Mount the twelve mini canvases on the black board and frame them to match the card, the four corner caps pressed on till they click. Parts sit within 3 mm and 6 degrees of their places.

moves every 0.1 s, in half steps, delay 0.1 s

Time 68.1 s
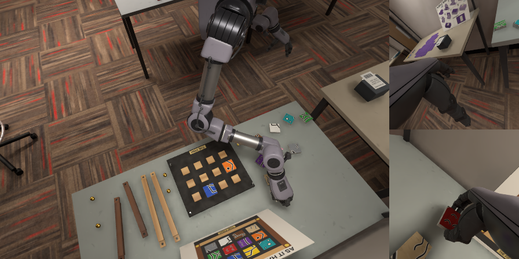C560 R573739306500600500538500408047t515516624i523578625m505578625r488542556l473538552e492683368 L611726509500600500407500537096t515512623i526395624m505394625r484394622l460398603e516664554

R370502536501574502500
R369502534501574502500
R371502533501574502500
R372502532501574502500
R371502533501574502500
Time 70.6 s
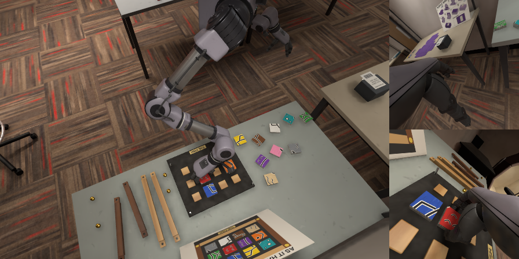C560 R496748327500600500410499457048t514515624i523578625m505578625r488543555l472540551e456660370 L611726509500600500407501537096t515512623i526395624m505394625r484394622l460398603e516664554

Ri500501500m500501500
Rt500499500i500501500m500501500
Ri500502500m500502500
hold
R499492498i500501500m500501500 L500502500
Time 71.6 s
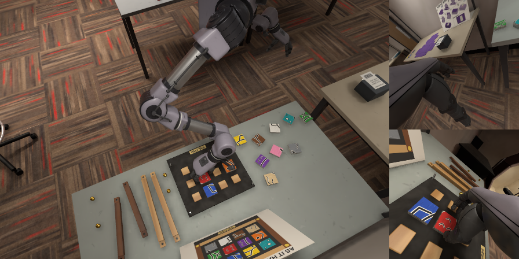C560 R496739327500600499410499457053t514513624i524581625m505581625r488542560l473538555e453649360 L611726509500600500407500537096t515512623i526395624m505394625r484394622l460398603e516664554

R502484504r500499504l500500503
Rr500499502
hold
Rr500500501
B499500500
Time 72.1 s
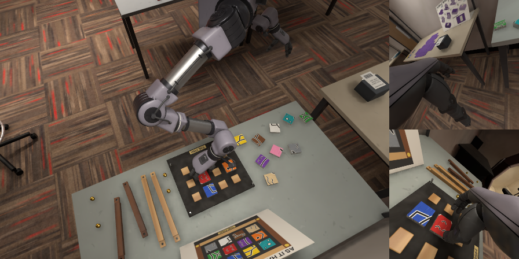C560 R496735327500600500410500457054t515512624i524581625m505581625r489540565l473538559e454640351 L611726509500600500407500537096t515512623i526395624m505394625r484394622l460398603e516664554

B495505502
B487514506
B478525510
B471533513
B465540516
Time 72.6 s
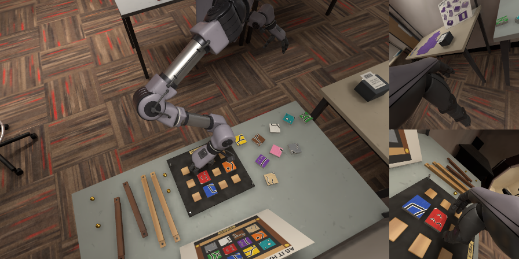C560 R495735335500600500411500455054t515512624i524581625m505581625r489540566l473538559e453640357 L606726520500600500406501535096t515512623i526395624m505394625r484394622l460398603e512664560

B460544518
B459545519
B459545519
B462541517
B467536515
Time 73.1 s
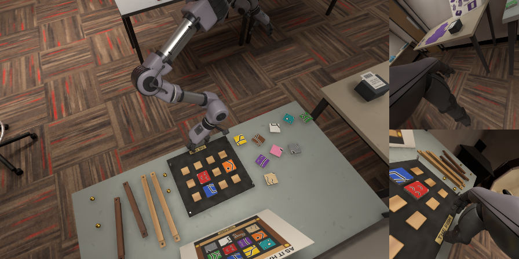C560 R491735367500600500414500449054t515512624i524581625m505581625r489540566l473538559e447640386 L588726559500600500404500528096t515512623i526395624m505394625r484394622l460398603e489664594

B474529512
B483520508
B491510504
hold
hold
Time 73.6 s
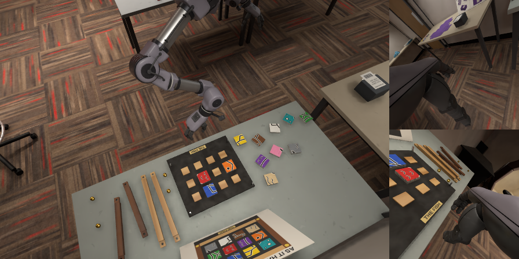C560 R489735378500600500416500446054t515512624i524581625m505581625r489540566l473538559e444640396 L580726573500600500403500525096t515512623i526395624m505394625r484394622l460398603e481664605

hold
hold
hold
hold
hold
R504500500500496500500t500496500i500504500m500504500
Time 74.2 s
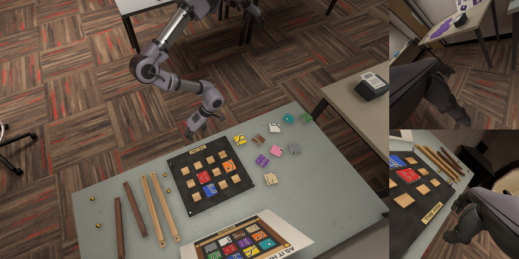C560 R489735377500600500416500446054t515512624i524581625m505581625r489540566l473538559e444640396 L581726572500600500403501525096t515512623i526395624m505394625r484394622l460398603e481664605

R510500504500492500500
R527502508500478500500
R547502513500462500500
R571502520500444500500
R590504523500428500500
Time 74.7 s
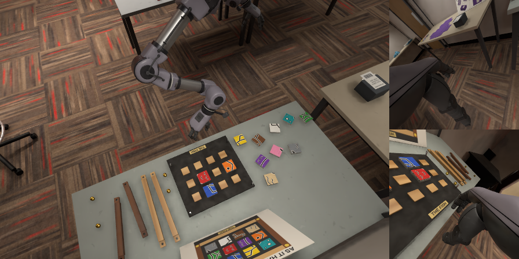C560 R497735379500600500430500429061t515509624i524585625m505585625r489540566l473538559e442655412 L580726572500600500403500525096t515512623i526395624m505394625r484394622l460398603e481664605

R598504526499420498500
R602504526497416499500
R605504527497414499500
R608504528499414498500
R609502526499412498500
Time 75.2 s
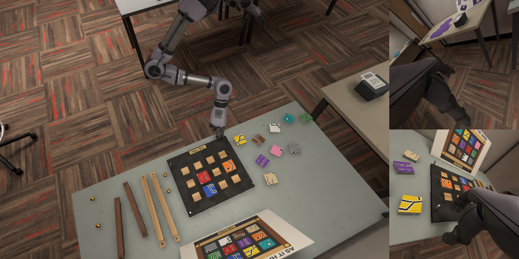C560 R525736387499600500499500400061t515509624i524585625m505585625r489540566l473538559e448673432 L581726572501600500403501525096t515512623i526395624m505394625r484394622l460398603e481664604

R606502525501414497500
R607502526501412497500
R603502528501414497500
R602502526501416497500
R602502524501418497500
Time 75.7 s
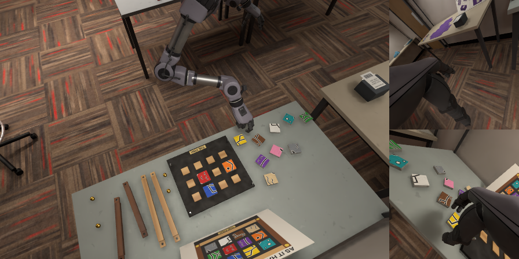C560 R553737394499600500572501430061t515509624i524585625m505585625r489540566l473538559e459680432 L580726572501600500403500525096t515512623i526395624m505394625r484394622l460398603e481664605

R603500524501418497500
R600500525501420497500
R602502524502418499500
R602502524502418499500
R602500526502418499500
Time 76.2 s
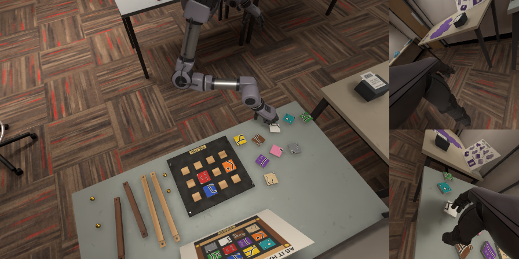C560 R578738400499600500600501492061t515509624i524585625m505585625r489540566l473538559e478686426 L580726572501600500403500525096t515512623i526395624m505394625r484394622l460398603e481664604

R602502526502416499500
R602502526502418499500
R597500524502424499500
R582506520502434499500
R561512515502450499500
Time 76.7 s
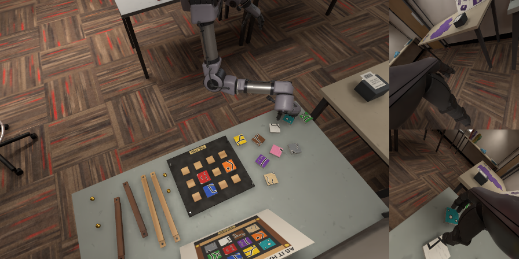C560 R608739407500600500573500568061t515509624i524585625m505585625r489540566l473538559e523685423 L581726572501600500403501525096t515512623i526395624m505394625r484394622l460398603e481664604

R535516511500470500500
R518516506500486500500
R504510500
R502504499499498498500
hold
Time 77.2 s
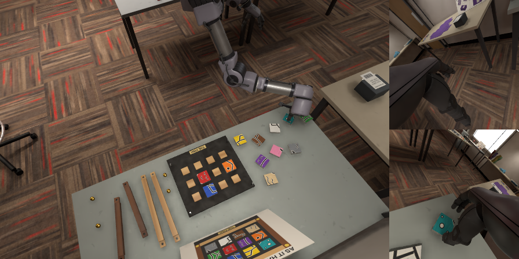C560 R615743409500600501558500581061t515509624i524585625m505585625r489540566l473538559e534681424 L581726572501600500403501525096t515512623i526395624m505394625r484394622l460398603e481664605

hold
R500508500498502501500
R498520501
R498532501
R500540500500502500500t500503500i500497500m500498500
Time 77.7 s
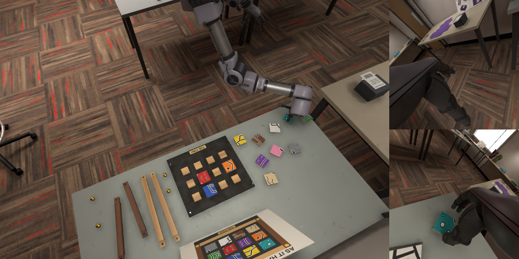C560 R615745409500600499558501581061t515509624i524585625m505585625r489540566l473538559e534681425 L581726572500600500403500525096t515512623i526395624m505394625r484394622l460398603e481664605

R502534499t500506500i499494500m500495500
R500526500t500510500i499491500m500492500
R500512500t500511500i499490500m500490500
Rt500504500i500495500m500495500
Rt500502500i500499500m500499500
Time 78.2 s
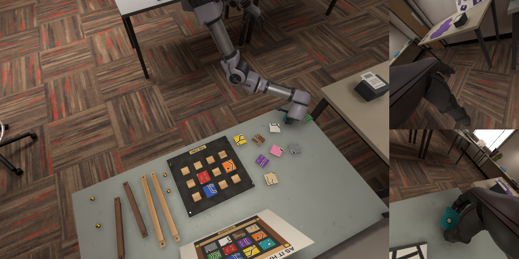C560 R615752409500600500559500581049t515515624i523578625m505579625r489540566l473538559e537680425 L581726572500600500403501525096t515512623i526395624m505394625r484394622l460398603e481664605

Rt501510499i500497500m500497499r500500498l500500499
Rt501517497i500494499m500494498r500500497l500500497
Rt501518497i499492499m500493498
Rt501519497i499490499m500491498r500500497
R500490500t501518497m500490498r500500497l500500498
R499476498500502500500l500500498
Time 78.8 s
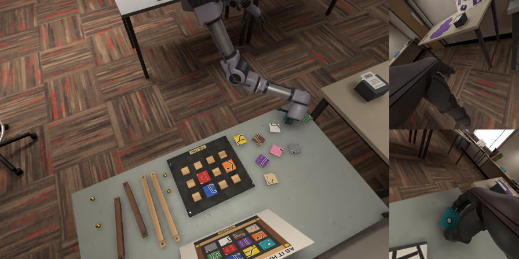C560 R615752409500600500559500581047t515516624i523578625m505578625r489540563l473538556e537680425 L581726572500600500403500525096t515512623i526395624m505394625r484394622l460398603e481664605

R493456490500510500500t502518497r500500497l500500498
R482442479500524500500m500491498l500501498
R463448464501546502500
R447466446501568502500r500501498l500501498
R436484436502582499500
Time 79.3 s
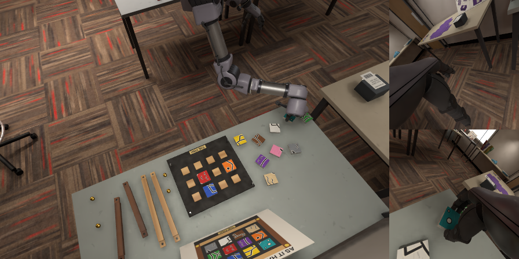C560 R611741404499600499573501568047t515516624i523578626m505578625r489540559l473539553e524684422 L581726572500600500403501525096t515512623i526395624m505394625r484394622l460398603e481664605

R431496429501588497500
R431500429500588500500r500501498l500501499
R434500430500590500500
R434500430499588498500
R434502430497588499500
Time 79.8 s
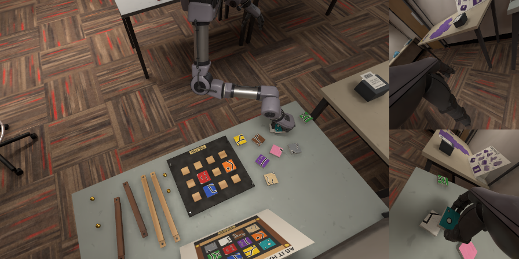C560 R591738384499600501599501485047t515516624i523578626m505578625r488542556l472540552e491685417 L580726572500600500403500525096t515512623i526395624m505394625r484394622l460398603e481664605

R433502429498590501500
R433502429498590501500
R429502426498592501500
R429502426498592501500
R430502427498592501500
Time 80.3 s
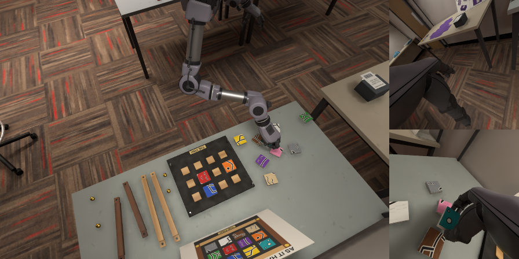C560 R574739366500600502560501420047t515516624i523578626m505578625r488542556l472540551e483683416 L581726572500600500403500525096t515512623i526395624m505394625r484394622l460398603e481664605

R429500424498594501500
R428500422497596503500
R425500421497598503500
R426500423499598503500
R429500424499594503500
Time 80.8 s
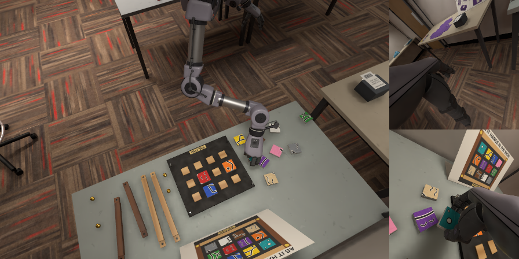C560 R552739344501600501467501406047t515516624i523578626m505578625r488542556l472540551e489679407 L581726572501600500403501525096t515512623i526395624m505394625r484394622l460398603e481664605

R432498427499592503500
R434500432501588502500
R447508446501568502500
R463516464499546503500
R480522484499526503500
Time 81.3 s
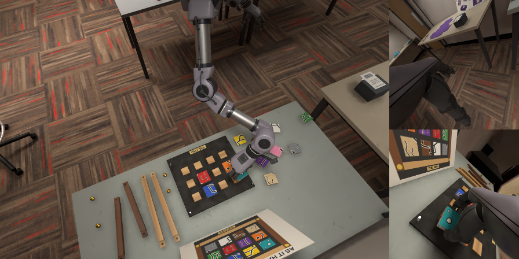C560 R536740326501600500412501453047t515516624i523578626m505578625r488542556l472540551e504673397 L581726572501600500403501525096t515512623i526395624m505394625r484394622l460398603e481664605

R493520494
R497514499
hold
hold
hold
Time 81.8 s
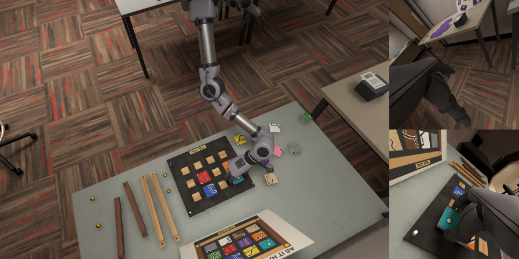C560 R534743325500600500408500460047t515516624i523578626m505578625r488542556l472540551e507673398 L581726572500600500403501525096t515512623i526395624m505394625r484394622l460398603e481664605

hold
R500504500500502500500
R499510498
R499516498
R500520500
R503518501
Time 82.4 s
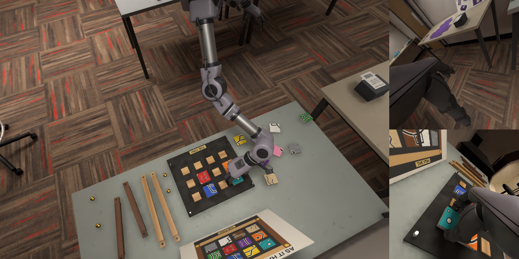C560 R534746325500600500408500461047t515516624i523578626m505578625r488542556l472540551e509673398 L581726572500600500403501525096t515512623i526395624m505394625r484394622l460398603e481664605

R501512502t502514498i499493499m500493499r500501500
R500508500t501505500i500498500m500498500
Rt500499500i500501500m500501500r500499500
R500502500r500499500
Rt500499500i500501500m500501500
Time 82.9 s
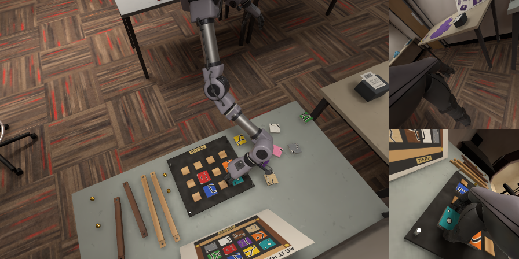C560 R534748325500600500408500461050t515514624i523579626m505579626r488542556l472540551e512673399 L581726572500600500403501525096t515512623i526395624m505394625r484394622l460398603e481664605

Ri500501500m500501500
Rt500498500i500502500m500503500
Rm500502500
R500490500m500501500
R503478501r500499504l500499503
R513462510501494502500r500499506l501498505
R530452524501486502500t500499500i500502500m500501500r500500507l501498506
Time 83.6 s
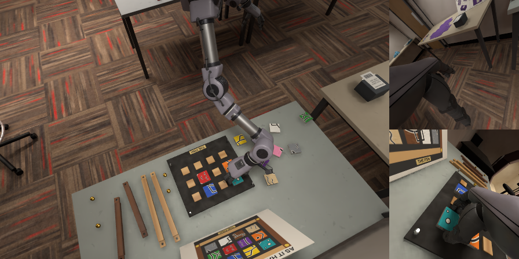C560 R535745325500600500408500460054t515512624i524581626m505582626r488541558l472539553e509674399 L580726572500600500403500525096t515512623i526395624m505394625r484394622l460398603e481664605

R557464548500474500500t500496500i500504500m500504500r500499506l500499505
R580484566502464499500r500499504
R598496582502454499500r500499503l500500502
R607500587500450500500
R609502588500450500500
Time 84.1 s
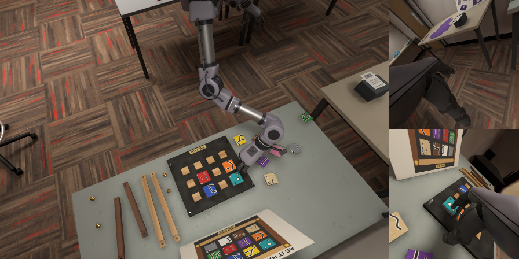C560 R554739341500600500426500433062t515508624i524585626m505585626r489540565l473538559e509682410 L581726572500600500403500525096t515512623i526395624m505394625r484394622l460398603e481664604

R608502587502450499500
R610500590502448499500
R607500587499450498500
R606502586499452498500
R607502587500450500500
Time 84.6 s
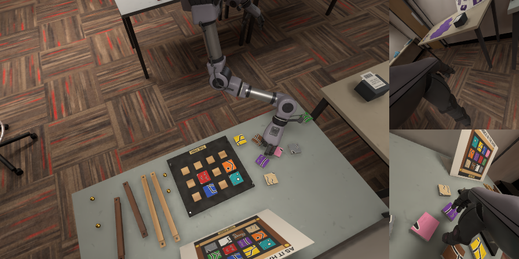C560 R581739363499600500461500408062t515508624i524585626m505585626r489540566l473538559e519687427 L581726572501600500403500525096t515512623i526395624m505394625r484394622l460398603e481664604

R607500587500450500500
R604500586501452497500
R607500587501450497500
R607502587499450498500
R607502587499450498500
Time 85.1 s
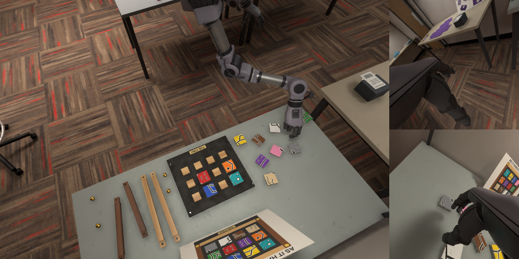C560 R610739387499600500507500400062t515508624i524585626m505585625r489540566l473538559e534686444 L580726572500600500403500525096t515512623i526395624m505394625r484394622l460398603e481664604

R603502584502452499500
R586508570502460499500
R569514555501468497500
R541518535501480497500
R520518516502490499500
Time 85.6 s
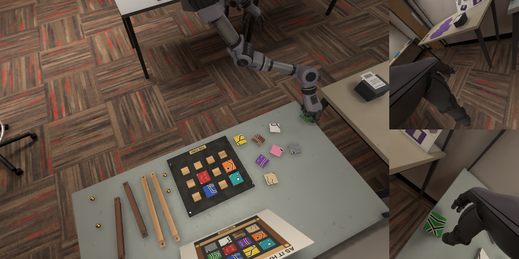C560 R636740408499600499546500411062t515508624i524585626m505585625r489540566l473538559e547679454 L581726572501600500403501525096t515512623i526395624m505394625r484394622l460398603e481664605

R504512505502496499500
R500504500
hold
hold
hold
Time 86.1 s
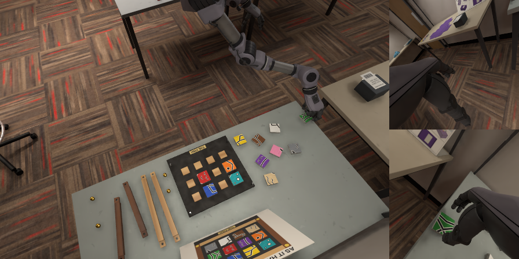C560 R638743410500600500551500414062t515508624i524585626m505585625r489540566l473538559e549678454 L581726572500600500403500525096t515512623i526395624m505394625r484394622l460398603e481664605

hold
R501500497
hold
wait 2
R500510500
R498522501
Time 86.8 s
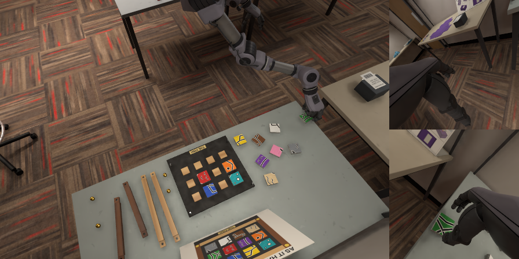C560 R639743410500600500551500414062t515508624i524585626m505585626r489540566l473538559e550678453 L581726572500600500403500525096t515512623i526395624m505394625r484394622l460398603e481664605

R498532501
R498540501t500502500i500499500m500498500
R498536501t500506500i500496500m500495500
R500526500t500509500i499492500m500491500
R500512500t500511500i499490500m500489500
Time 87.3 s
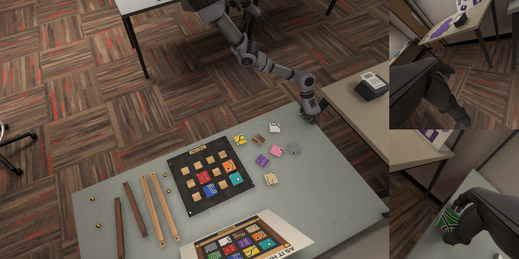C560 R638752410499600500551500414056t515511624i524583626m505582626r489540566l473538559e552676452 L581726572500600500403501525096t515512623i526395624m505394625r484394622l460398603e481664605

Rt500501500i500500499m500499500
Rt501506499i500499499m500498499r500500499l500500499
Rt501514498i500496499m500496498r500500497l500500497
Rt501517497i499492499m500492497
Rm500492498r500500497
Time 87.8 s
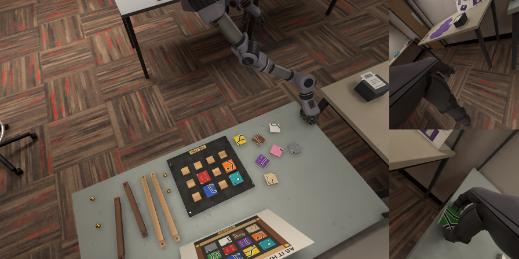C560 R638753410500600500551500414048t515516624i523579625m505579625r489540564l473538558e552676451 L581726572500600500403500525096t515512623i526395624m505394625r484394622l460398603e481664605

R500498500t501517497i499490499m500490498r500500497l500500498
R500490500l500500498
R497478499r500500497l500500498
R488456492500504500500r500501497l500500498
R471440482500510500500
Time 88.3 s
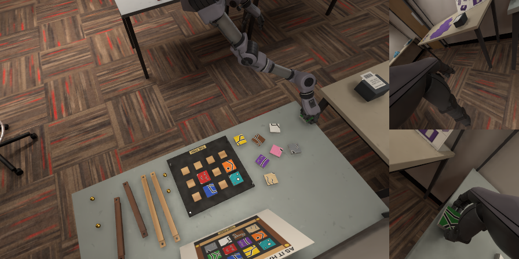C560 R638749410500600500550500414047t515516624i523578625m505578625r489540560l473538555e549678453 L581726572500600500403500525096t515512623i526395624m505394625r484394622l460398603e481664605

R439448465500520500500r500501498l500501498
R408466448498528501500
R388484435499534503500r500501498l500501498
R379496430501538502500
R373500426500540500500
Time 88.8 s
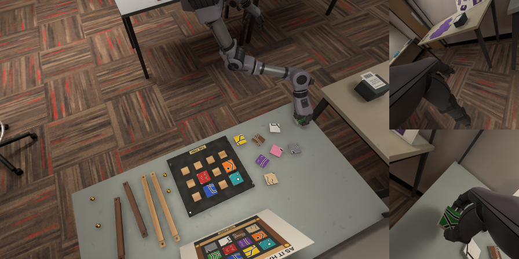C560 R616739397500600500528500404047t515516624i523578625m505578625r488542557l473539552e530688450 L581726572500600500403500525096t515512623i526395624m505394625r484394622l460398603e481664605

R374502428500538500500r500501499l500501499
R374502428499538503500
R373500426499540503500
R373500426501540502500
R373500426501540502500
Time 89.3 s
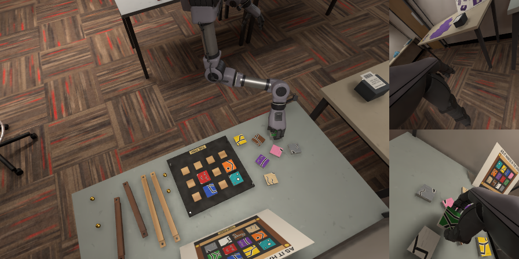C560 R584739379500600500496500400047t515516624i523578625m505578625r488543555l472540551e510692439 L581726572500600500403500525096t515512623i526395624m505394625r484394622l460398603e481664605

R376500427499540503500
R376500427498538501500
R376500427500538500500
R376500429501538502500
R379498430501538502500
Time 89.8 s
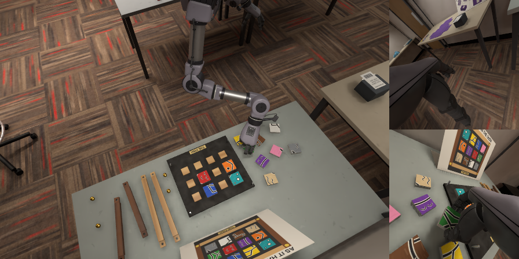C560 R549739360501600500460500409047t515516624i523578625m505578625r488543555l472540551e485684418 L580726572500600500403500525096t515512623i526395624m505394625r484394622l460398603e481664605

R378498428501538502500
R378498428501538502500
R379500430500538500500
R377500430500538500500
R380498431501536502500
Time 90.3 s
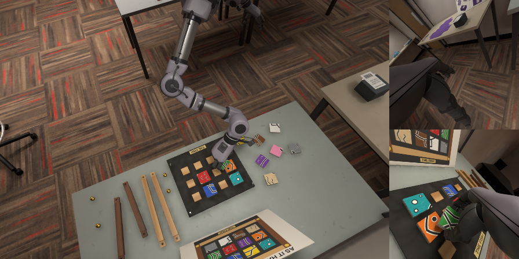C560 R515739340501600500429500429047t515516624i523578625m505578625r488543555l472540551e465660395 L581726572500600499403500525096t515512623i526395624m505394625r484394622l460398603e481664605

R382498431501536502500
R388498436500534500500
R412506451500528500500
R437516464501520502500
R467522484501510502500
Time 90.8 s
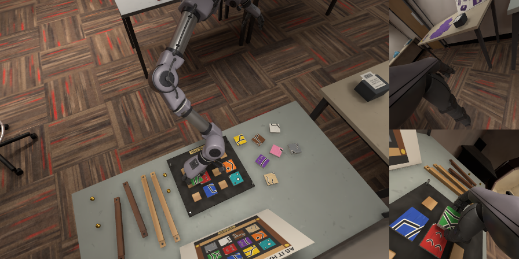C560 R485739322501600500410501456047t515516624i523578625m505578625r488543555l472540551e463642383 L580726572500600500403500525096t515512623i526395624m505394625r484394622l460398603e481664605

R490520496
R498514501
hold
R500500500498500501500
hold
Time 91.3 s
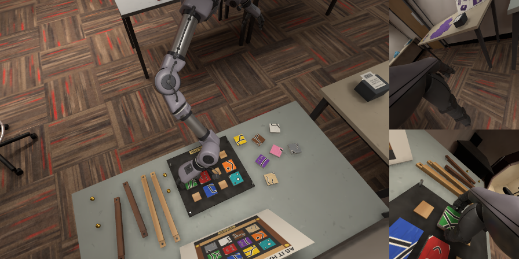C560 R480744320500600501409500460047t515516624i523578625m505578625r488543555l472540551e464648386 L581726572500600500403501525096t515512623i526395624m505394625r484394622l460398603e481664605

hold
hold
hold
R503506501
R503510503500498500500
R503516503
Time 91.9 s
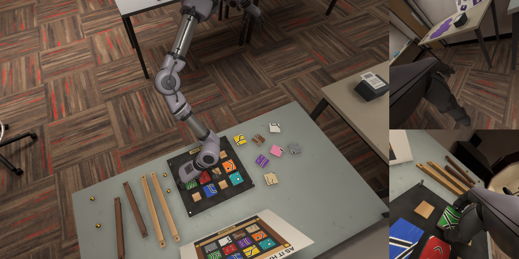C560 R481745320500600500409500459047t515516624i523578625m505578625r488543555l472540551e464650387 L581726572500600500403500525096t515512623i526395624m505394625r484394622l460398603e481664605

R500520500500498500500
R503518501
R501514502t501513498i500493499m500493499
R500508500t500504500i500498500m500498500
R500504500t500499500i500501500m500501500
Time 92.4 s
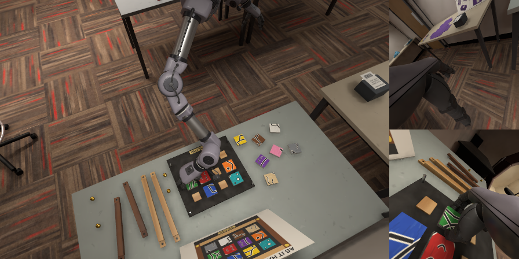C560 R481748320500600500409500458047t515516624i523578625m505578625r488543555l472540551e466655390 L581726572500600500403500525096t515512623i526395624m505394625r484394622l460398603e481664605

hold
Rt500499500i500501500m500501500
Ri500501500m500501500
Rt500498500i500502500m500502500
hold
hold
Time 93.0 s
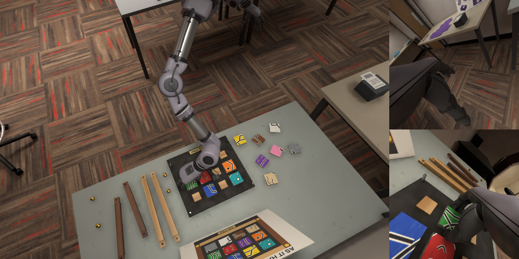C560 R481749320500600500409500458052t515515624i524581625m505581625r488543555l472540551e466656390 L580726572500600500403500525096t515512623i526395624m505394625r484394622l460398603e481664605

Rt500497500i500499500m500499500
Ri500499500
R503500501
hold
Rt500497500
Rt500496500
R501496502
R501486502
R504470498502498499500t500496500
R507454497502494499500t500496500
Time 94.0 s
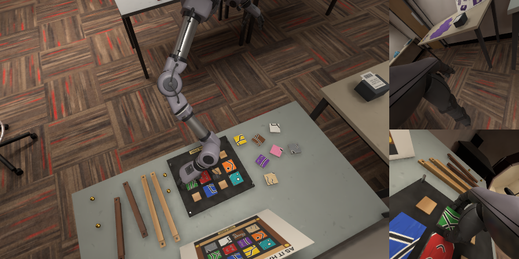C560 R481747321500600500409500458052t515514624i524581625m505581625r488543555l472540551e465654389 L580726572500600500403500525096t515512623i526395624m505394625r484394622l460398603e481664605

R521454493500480500500t500495500i500503500m500503500r500500501l500500501
R542474491500462500500i500504500m500505500r500499505l500499504
R564490488502442499500t500498500i500504500r500499506l500499505
R583498485500424500500r500499505l500499505
R594500480500412500500r500499505l500499504
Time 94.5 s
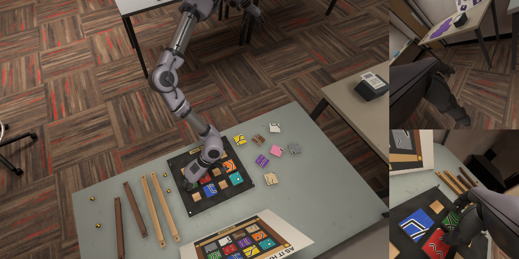C560 R493739318500600501430500429062t515508624i524585625m505585625r488542560l473539555e462643384 L581726572500600500403500525096t515512623i526395624m505394625r484394622l460398603e481664605

R594500482500408500500r500499504l500499504
R593500484499406498500r500499504
R591502490499406498500
R585500496499408498500
R578500500499410498500
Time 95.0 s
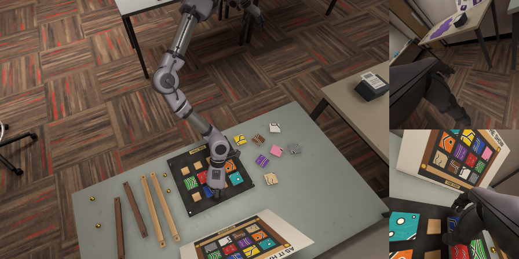C560 R518739314499600501510501401062t515508624i524585625m505585625r489540566l473538559e464647386 L580726572500600500403500525096t515512623i526395624m505394625r484394622l460398603e481664605

R564500503499420498500
R555500507499428498500
R543500510499436498500
R535500511499444498500
R531500513500446500500
